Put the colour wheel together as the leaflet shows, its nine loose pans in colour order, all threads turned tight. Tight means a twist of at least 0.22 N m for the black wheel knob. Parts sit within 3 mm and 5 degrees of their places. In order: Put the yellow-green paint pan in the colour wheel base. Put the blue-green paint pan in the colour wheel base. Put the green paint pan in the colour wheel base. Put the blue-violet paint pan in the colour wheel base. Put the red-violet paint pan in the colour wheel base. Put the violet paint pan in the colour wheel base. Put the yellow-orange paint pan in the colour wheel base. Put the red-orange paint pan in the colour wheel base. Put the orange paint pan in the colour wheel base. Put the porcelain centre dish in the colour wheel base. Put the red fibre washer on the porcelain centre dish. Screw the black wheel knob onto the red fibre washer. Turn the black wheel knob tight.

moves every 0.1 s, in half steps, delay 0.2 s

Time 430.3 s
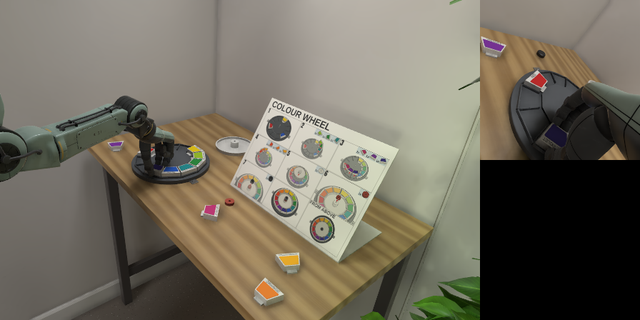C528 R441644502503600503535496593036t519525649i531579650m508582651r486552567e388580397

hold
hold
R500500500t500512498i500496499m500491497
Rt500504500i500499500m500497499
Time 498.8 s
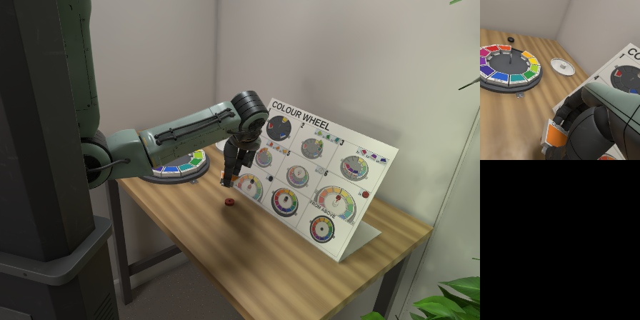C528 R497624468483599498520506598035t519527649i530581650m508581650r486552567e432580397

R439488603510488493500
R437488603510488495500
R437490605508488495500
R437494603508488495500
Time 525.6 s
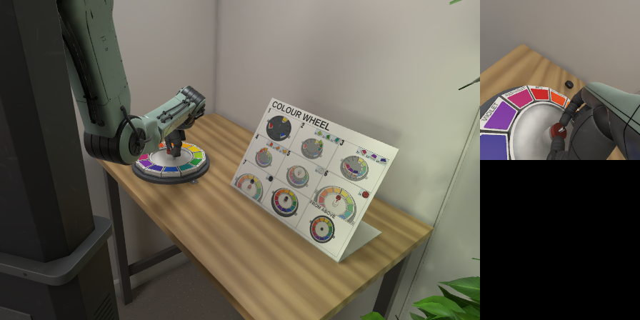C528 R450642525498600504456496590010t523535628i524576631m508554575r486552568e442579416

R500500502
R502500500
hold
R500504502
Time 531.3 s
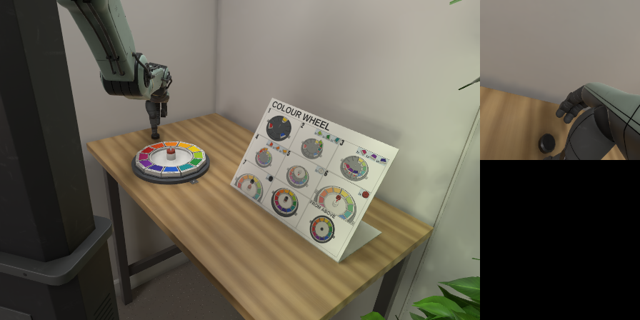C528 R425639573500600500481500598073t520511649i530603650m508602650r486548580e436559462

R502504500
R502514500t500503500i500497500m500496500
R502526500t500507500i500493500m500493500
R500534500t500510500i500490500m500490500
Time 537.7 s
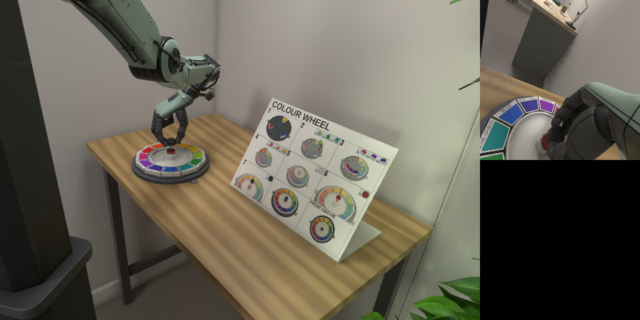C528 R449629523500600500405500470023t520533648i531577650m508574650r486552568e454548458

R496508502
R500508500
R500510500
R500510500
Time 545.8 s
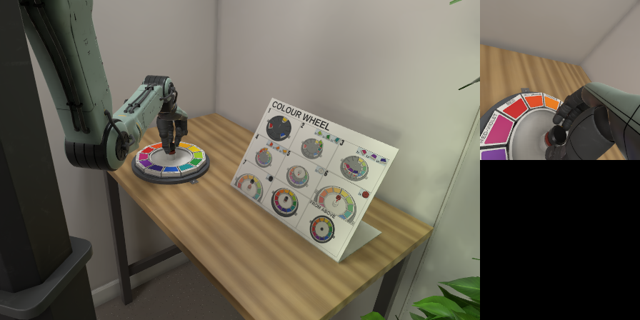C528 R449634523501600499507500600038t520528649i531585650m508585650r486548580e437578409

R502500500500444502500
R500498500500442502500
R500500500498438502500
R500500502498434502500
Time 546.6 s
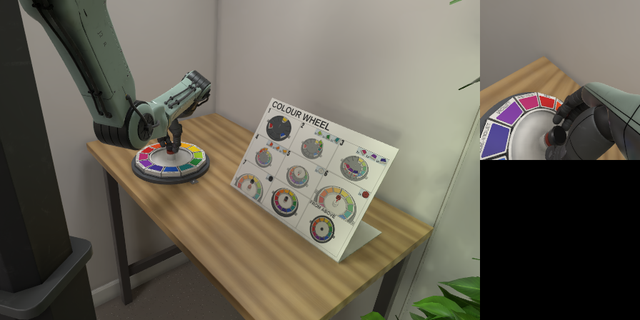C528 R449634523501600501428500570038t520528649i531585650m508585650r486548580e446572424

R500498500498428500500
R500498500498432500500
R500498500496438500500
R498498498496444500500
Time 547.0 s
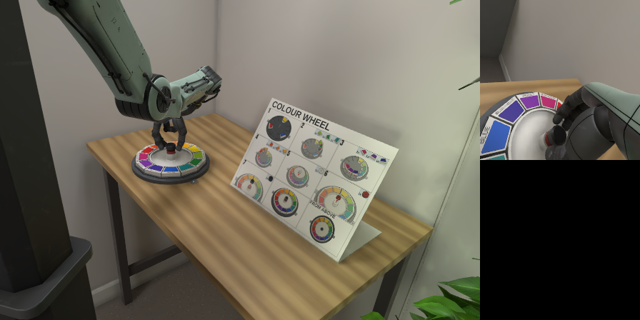C528 R449634524501600501401500515038t520528649i531585650m508585650r486548580e453559446

R500498498498448500500
R500498500500464500500
R500496500500486498500
R500498498498498498500
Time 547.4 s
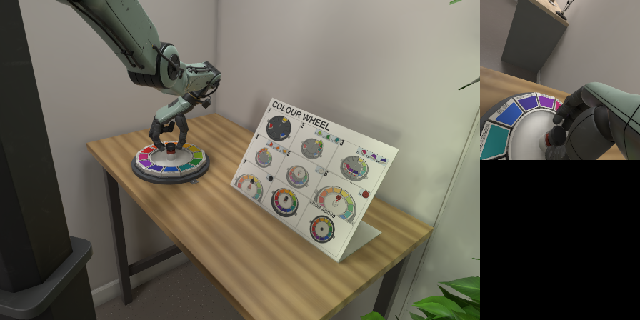C528 R449634523500600500404500474038t520528649i531585650m508585650r486548580e455547459

hold
R500500500500500500500
Ri500499500
R500500500500502500500t500504500i500496500m500496500
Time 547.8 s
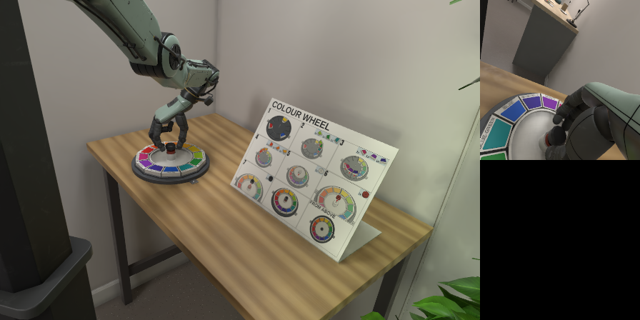C528 R449634523500600500404500471038t520528649i531585650m508585650r486548580e454546460

R500500502500504500500t500507500i500492500m500493500
R500502500500510500500t500510500i500495500m500490500
R500502500500516500500t500504500i500494500m500495500
R500502500500530500500t500501500i499498500m501500500
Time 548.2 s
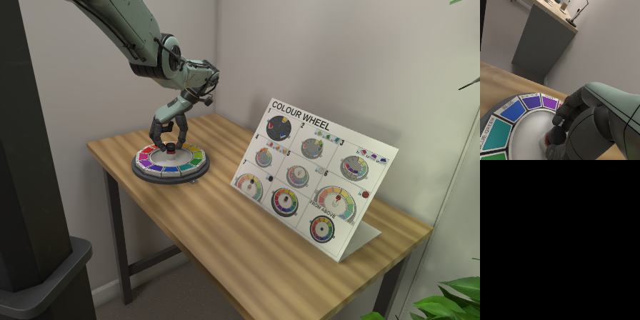C528 R449634523501600500404501473028t520532649i531579650m508580650r486548580e454547459

R502502500500546500500t502513496i499493498m500495497r500500498
R502502498500554502500t503526492i498488496m500489495r500500496
R500502498502562502500t504531489i498484495m499486494
R500502498502570500500t505531489i497484495r500500496
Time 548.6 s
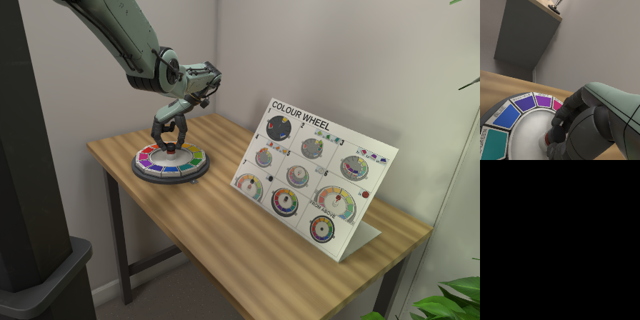C528 R449634524501600499400501499024t519534649i531578650m508577650r486549579e454557448

R498500498500574500500t505532488i497483494m499485494r500500497
R498500498500574500500t505531489r500500497
R498502500502574500500m499486494r500501497
R498500500502574500500t506530490i498483495m499487495r500501497
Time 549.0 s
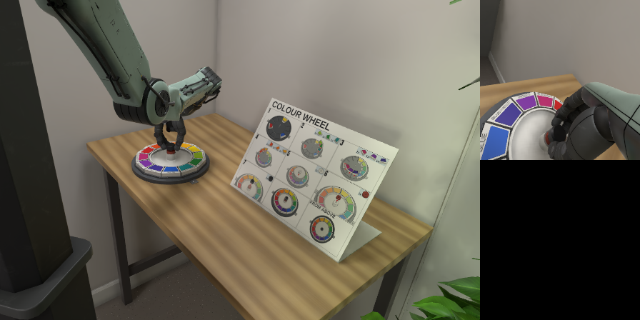C528 R449634523500600499410500543022t518535648i531577650m508576649r486549574e450567435

R498500500500572500500
R498500500500568500500t505528491i498485496m500489496r500501497
R498502500502564498500t505526492i497486496
R498502500502560498500t505525492m500490496r500501498
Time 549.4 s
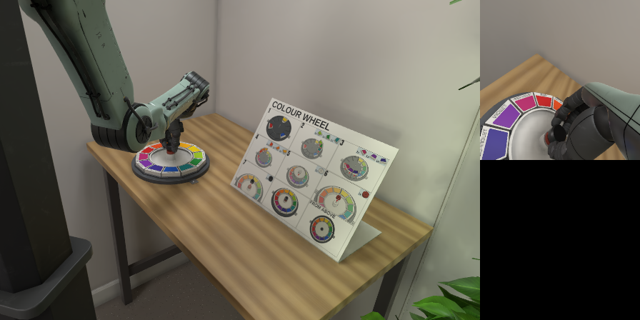C528 R449634523499600499452501588022t519535649i532577650m507576649r486550570e442575417

R498500500502556498500t505523493i497488496m500491497r500502499
R498502500500554500500
R500502500500554500500r500501499
R498502500500554498500t504523493
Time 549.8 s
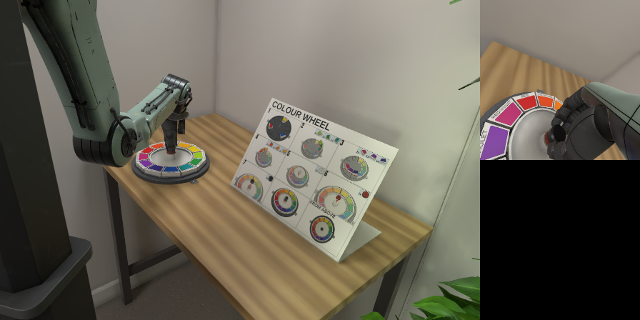C528 R449634523500600500489500599023t519534649i531577650m508576649r486551568e438577410

R498502500500554498500
R498502502500554498500t503524492i498487496
R498502502500556498500
R500500502500558498500
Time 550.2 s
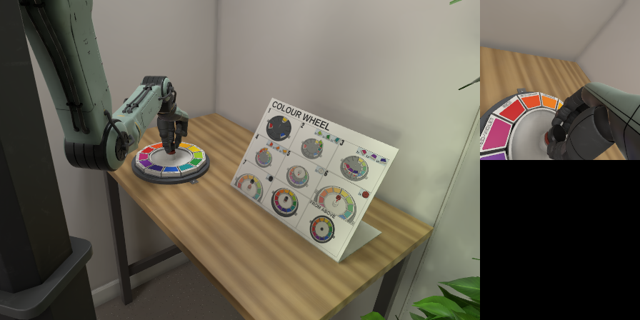C528 R449634523500600500534500594023t520534649i531577650m508576650r486552567e435578408

R500500502500558500500t504525492i498486496m499490496
R500502502500562500500t504526492
R500500502500566498500
R500500502498570498500
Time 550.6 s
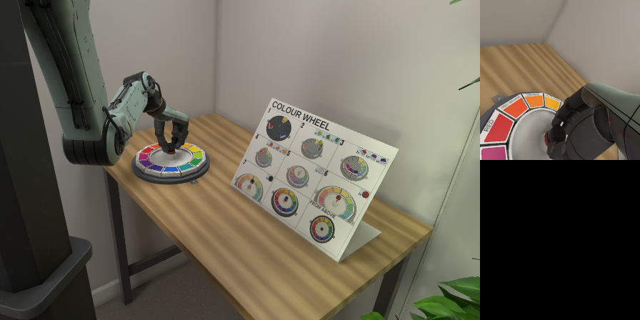C528 R449634523499600500571500571023t519534649i530577650m507575649r486552567e432577414

R500502502498574500500
R500502502498574500500
R502500502498574498500
R502500502498574498500
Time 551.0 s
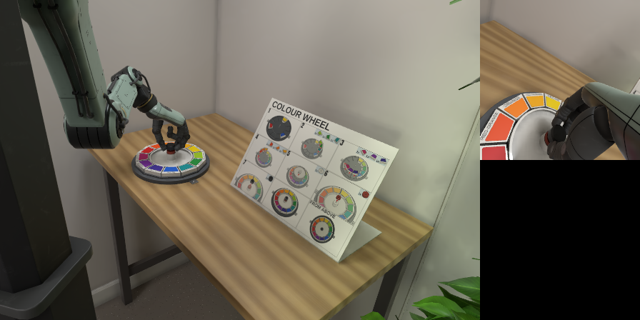C528 R449634523499600501597500524023t519534649i530577650m507575649r486552567e429572428

R502500502498574500500
R502500502498570500500
R502500502498568500500
R502500502498562500500
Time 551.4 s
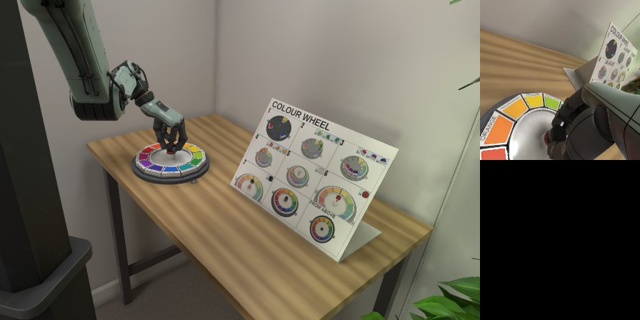C528 R449634523500600501597500476023t519534649i530577650m507575649r486552567e427564441

R502500502498552500500
R502500502498548500500
R504500500500534500500
R504500500500514502500
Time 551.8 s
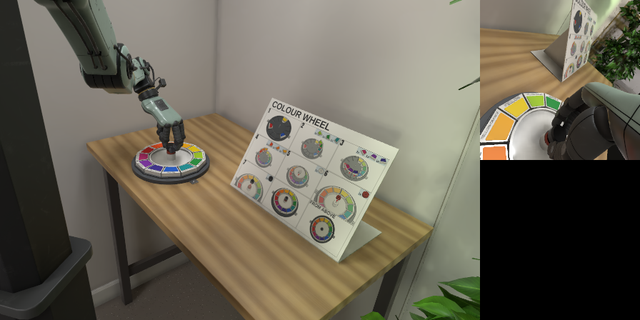C528 R449634523500600500577500436023t519534649i530577650m507575649r486552567e428552458

hold
hold
R502500500500498500500t503516496i499491498m500494498
R502500500500492500500t501504499i500498499m500499499
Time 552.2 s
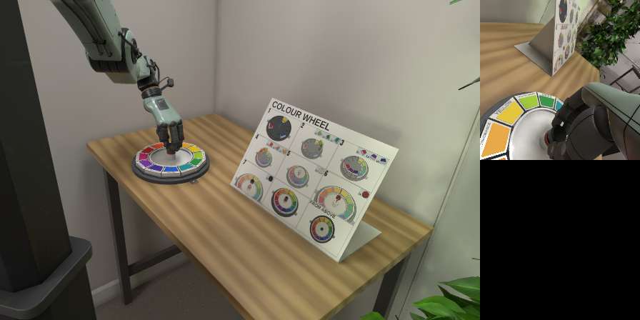C528 R449634523500600500566500425023t519534649i530577650m507575649r486552567e429546464

R502500500500474500500t500499500i500501500m500501500
R502500500500458500500
R502500500500450498500i500501500m500501500
R502502500500442500500t499500500m500501500
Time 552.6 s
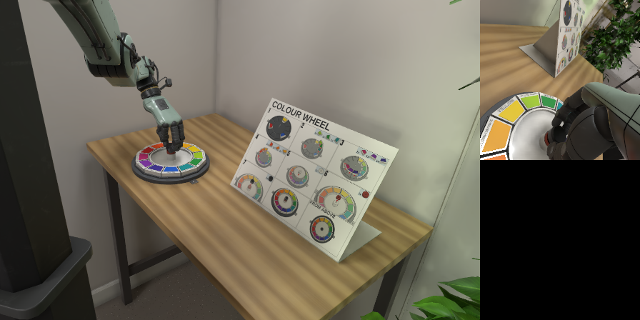C528 R449634523500600500576500435026t519532649i531579650m507576650r486552567e428553457

R500502500500436500500t499497500i500504500m500504500
R500502500502432500500t500494500i500506500m500508500r500498504
R500502498502428500500i500505500m501508500r500497507
R500500498502426498500t501499500i500502500m501504500r500497509
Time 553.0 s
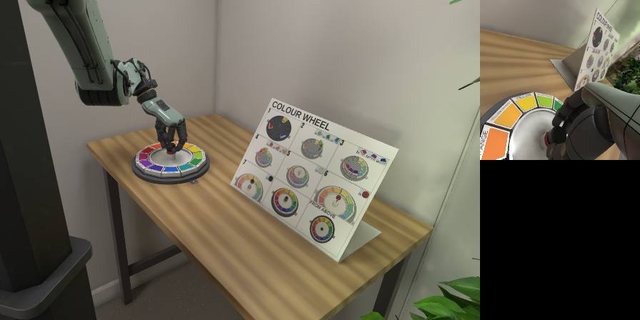C528 R449634524499600499595500468029t519531649i531580650m507578650r486552567e427562445

R500500500502424500500m501500500r500499507
R500500500502424500500r500500505
R500502500502426500500r500500503
R500502500502430500500
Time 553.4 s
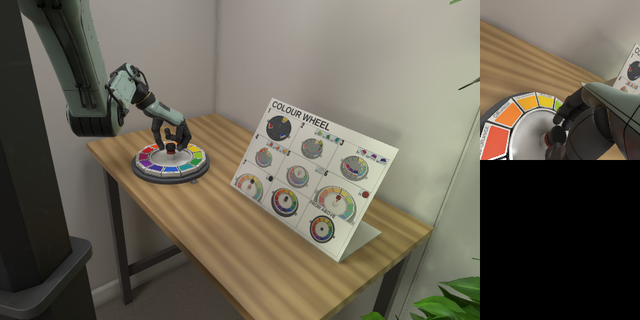C528 R449634524500600499597500523039t519527649i531585650m508585650r486549576e429572427

R502500500502434502500
R500500500502438502500r500500501
R500500500502440500500
R500502500502444500500
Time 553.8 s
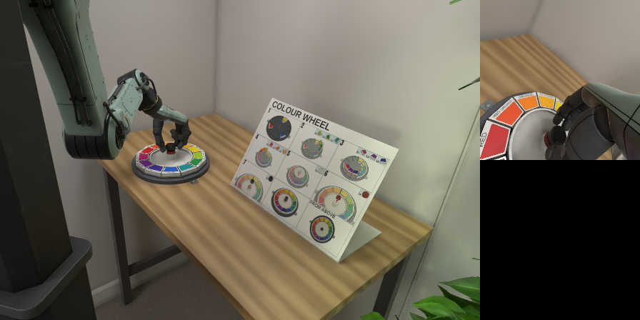C528 R449634523500600499567501574038t520528649i531585650m508584650r486549579e433577411

R500500500502446502500
R500500500500446502500
R500500500500448502500
R500500502500448502500
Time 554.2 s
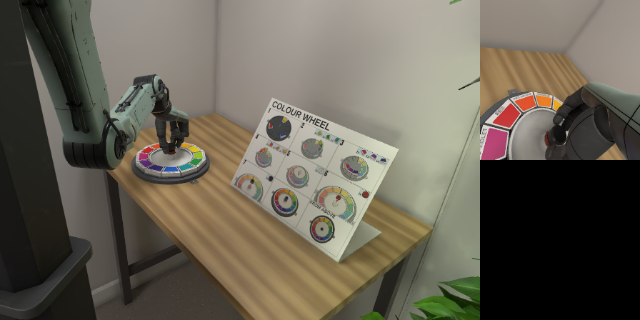C528 R449634523501600500535500594038t520528649i531585650m508584650r486549580e435578408

R502500502500448502500
R502500500500446502500
R500500500500444502500
R500500500500442502500
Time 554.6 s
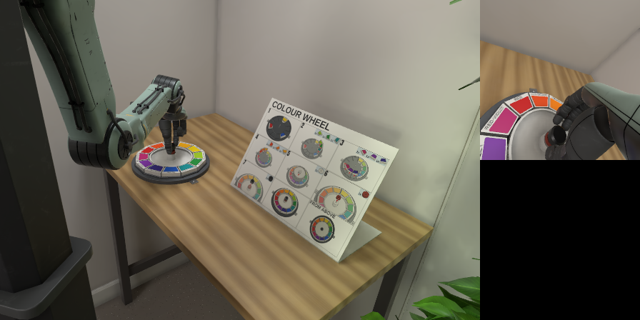C528 R449634523501600500490500600038t520528649i531585650m508584650r486549580e439577411

R500500500500438502500
R500500502500434500500
R500500502498432500500
R500500500498428502500
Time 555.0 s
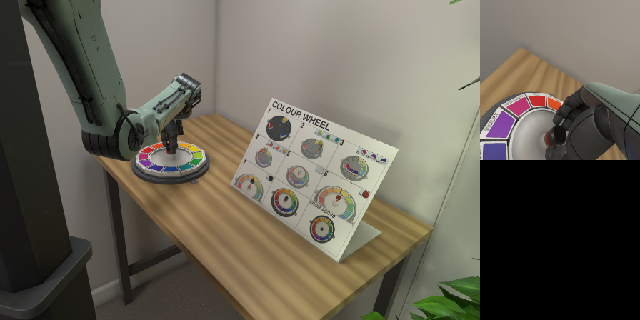C528 R449634523500600501447500585038t520528649i531585650m508584650r486549580e444574420

R502500500498426502500
R502500500498426500500
R500498500498428500500
R500498500498430500500
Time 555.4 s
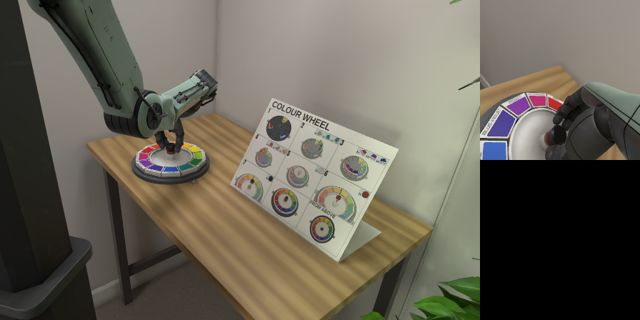C528 R449635523500600501414500550038t520528649i531585650m508584650r486549580e449569432

R500498500498436500500
R498498500498446500500
R500498500498454500500
R500498500498458500500
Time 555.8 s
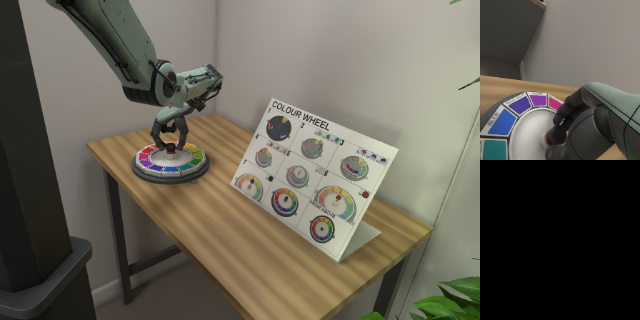C528 R449635523500600501400500495038t520528649i531585650m508584650r486549580e454554453

R500498500500474498500
R500498500500492498500
hold
hold
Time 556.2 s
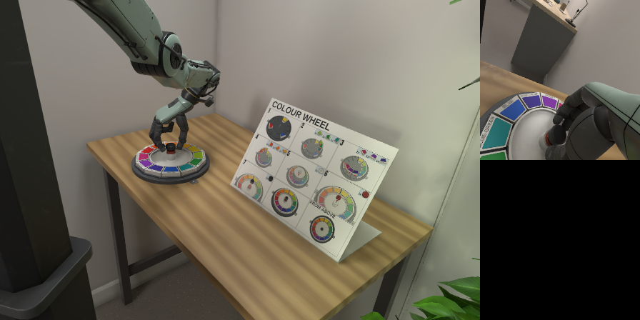C528 R449634524500600501404500471038t520528649i531585650m508584650r486549580e455546460

hold
hold
R500500500500502500500t500504500i500495500m500497500
R500500500500506500500t500507500i500493500m500494500
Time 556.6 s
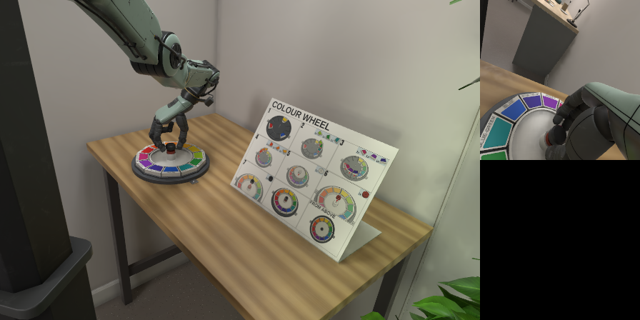C528 R449634523500600500404500471038t520528649i531585650m508584650r486549580e455546461

R500500498498512502500t500506500i500493500m500491500
R500500500498520502500t500505500i500493500m500495500
R500502500500536500500t500501499i500497499m501500500
R502500500500550500500t502513497i499493498m500496498r500500498
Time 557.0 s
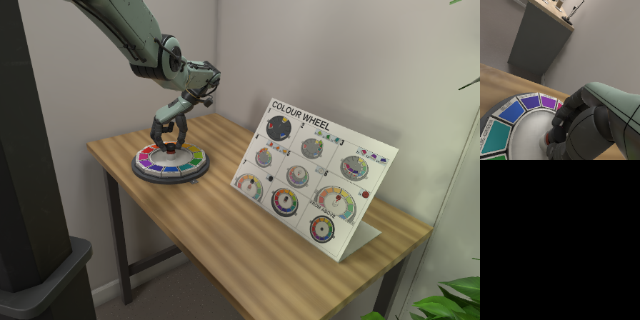C528 R449634523499600499402499480026t519532649i531578651m508578650r486549580e455548458

R502500500500558500500t503524493i498488496m499490496r500500496
R500500500502566498500t505533488i497483494m499485493
R500500500502572498500i497482494m499486494r500500496
R500500500502572500500i497481494r500500497
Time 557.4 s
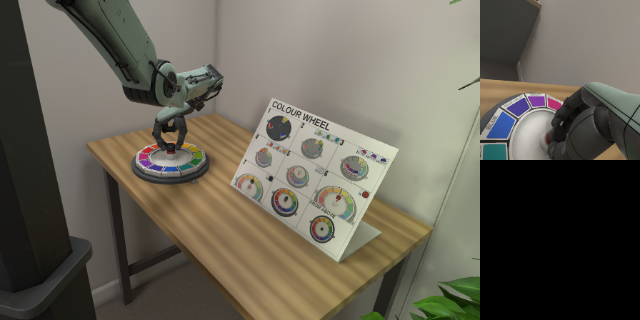C528 R449635523500600499401500516023t519535649i531578650m508577649r486549577e454558447

R500500500502572500500t504531489r500500497
R498500500500574500500t504530489i497482494m500487495r500501497
R498500500500572500500t504528490r500501497
R500500500500568500500t504527491i497484495m500488496r500501497
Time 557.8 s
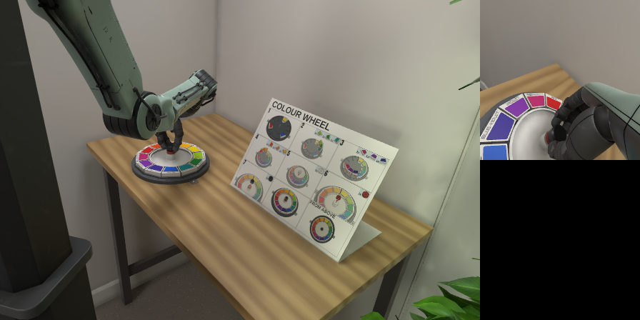C528 R449635523500600499425500566022t519535648i531577650m507577649r487549573e448570429

R500500500500564498500t504525492m500489496r500501497
R500500500502560498500i497485495r500501497
R500500500502558498500t504524492m499490496r500501498
R500500500500556498500t504523493i498486496r500501499
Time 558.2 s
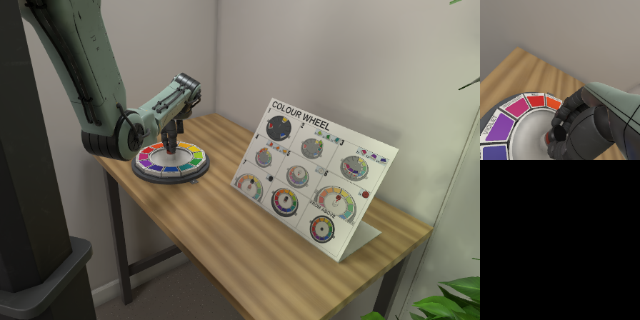C528 R449635523499600499467501594023t519535649i531577650m508576649r486550569e442576415

R500500502500554500500
R500500502500554500500t503524492i498485495m500490496
R500500500500554498500
R500500500500554498500
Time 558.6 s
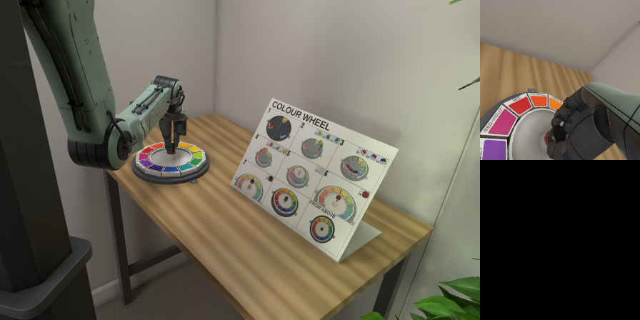C528 R449634523499600500514500599023t520534649i532577650m507576649r486551568e436578408

R500500500500554500500
R500500500498556500500
R502500500498558500500
R502500500500562498500t504526492
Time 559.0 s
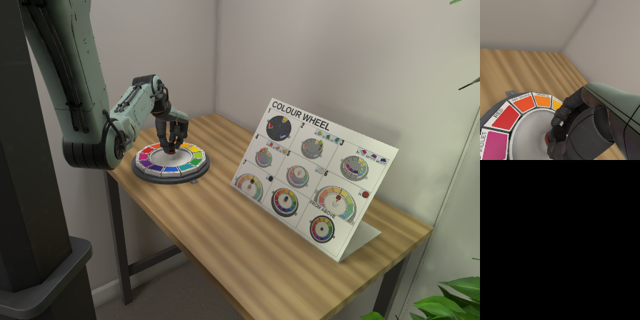C528 R449635523499600500553500585023t519534649i532577650m508576649r486551568e434578409

R500500500500564498500
R500500500498568500500
R502500502498570500500
R502500502498572500500
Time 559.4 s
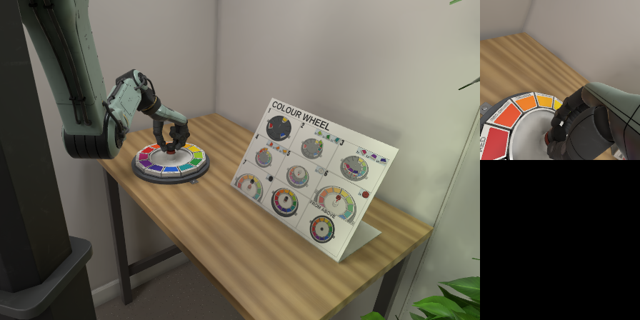C528 R449635523500600501583500556023t520534649i532577650m508576649r486551568e432576415

R502500500498574500500
R500500500498572500500
R502500502498572500500
R502500500498572500500
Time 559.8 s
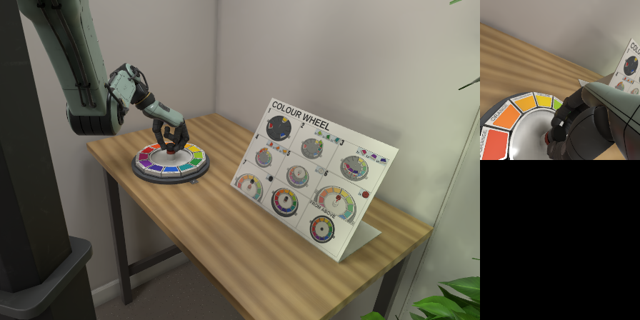C528 R449635523500600501600500497023t519534649i532577650m508576649r486551568e428568434

R502498500498570500500
R502500502496564502500
R502500502498554502500
R502498500498548502500
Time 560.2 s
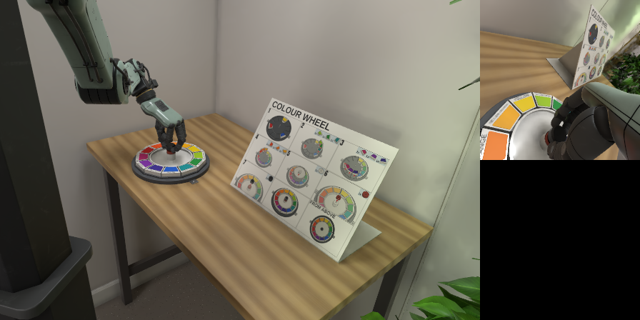C528 R449635523501600501588500452023t519534649i532576650m508576649r486551568e427560448

R502498500498542502500
R502498500498526502500
hold
hold
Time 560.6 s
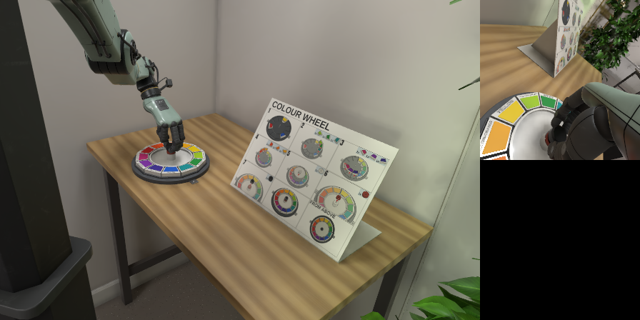C528 R449635524501600500566499425023t518534649i532576650m508576649r486551568e429545464

Rt506525492i497486496
R502500500500496502500t503512497i498493498m500496498
R502500500500492502500t499500500i501500500m500501500
R502498500500476500500t499500500i500501500
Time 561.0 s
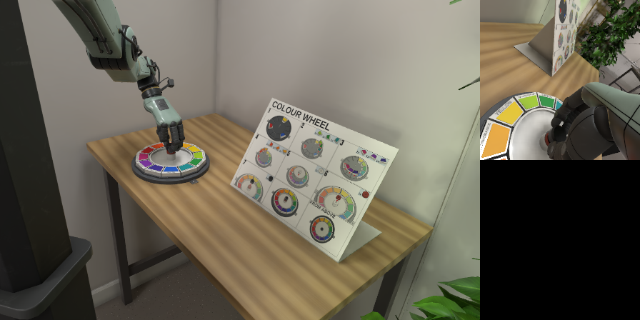C528 R449635523500600500567500425023t519534649i532577650m508576649r486551568e429545464

R502500500500460500500t499500500m500501500
R500502498500452502500t500500499i500501500
R500502498500444502500t500499500i500502500m500501500
R500502500500436500500t500496500i500505500m500505500r500499501
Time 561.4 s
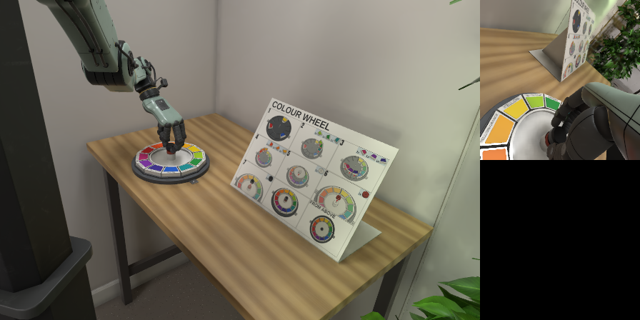C528 R449634523500600499583500445027t518531649i532578650m507578650r486551568e428555454

R500502500502430500500t500495500i499506500m500508500r500498506
R500502498502426500500t501496499m501506500r500497508
R500502496502426500500t501499500m501502500r500498508
R500502498502426502500t501501500r500499506
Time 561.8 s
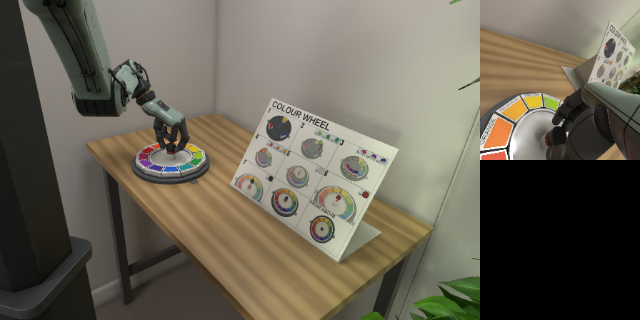C528 R449634524500600499599500487037t519527649i531583650m508584650r486550571e427564441

R500502500500426502500m500499500
R500502500502426500500t500501500r500500502
R500502500502428500500
R500502500502432502500
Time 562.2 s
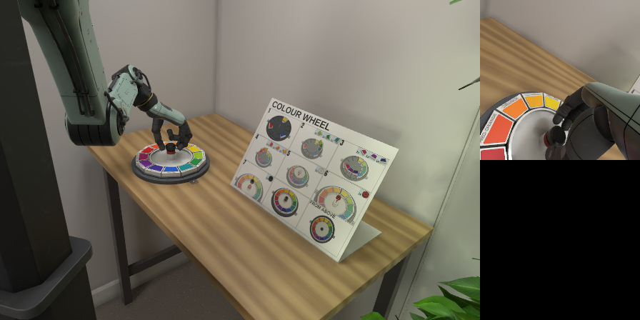C528 R449634523500600499591501542038t520528649i531584650m508584650r487548579e430573424

R498502500502436502500
R498502500502440502500
R500502500502442502500
R500502500502444502500
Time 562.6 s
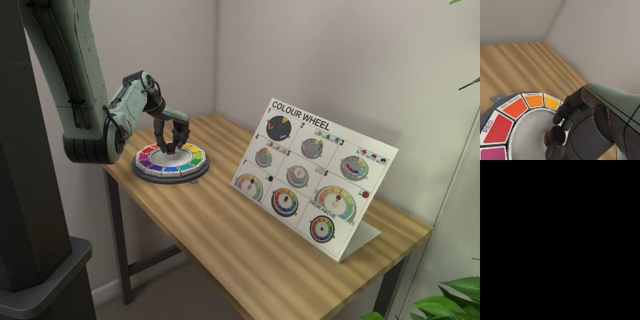C528 R449634523501600499554500584037t519528649i531584650m508584650r487548579e434578410

R500502500500446502500
R500500500500448502500
R500500502500448504500
R500500502500448504500
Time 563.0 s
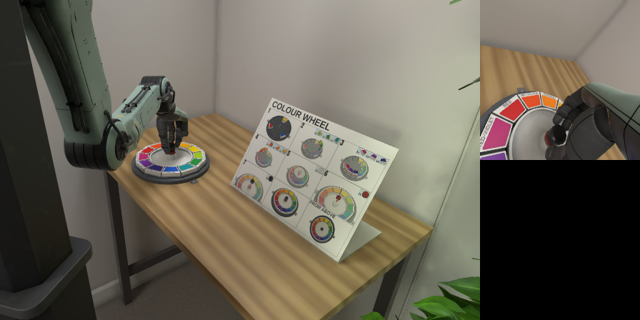C528 R449634523501600499515501599037t519528649i531584650m508584650r487548579e436578408

R500500502500446502500
R500500500500444502500
R500500500500442502500
R500500500500438502500
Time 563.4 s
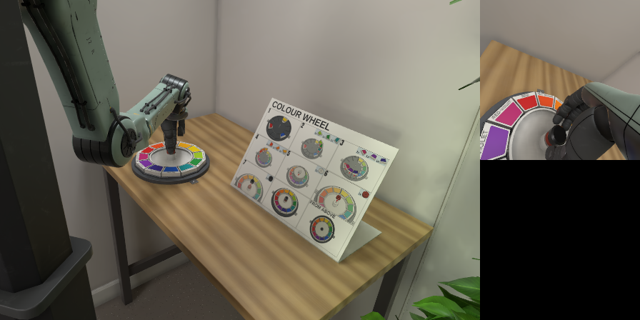C528 R449634523501600500474501596037t519528649i531584650m508584650r487548579e440577413

R502500500500436502500
R502500500498432502500
R500500502498428502500
R500498502498426502500
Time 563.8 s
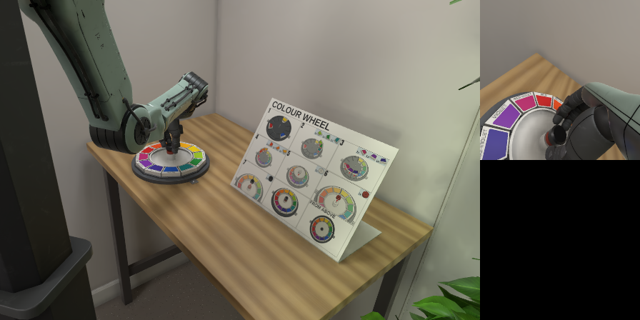C528 R449635523501600500431500572037t519528649i531584650m508584650r487548579e446573423

R500500500498426502500
R500498500498428502500
R500498500498430500500
R500498500498436500500
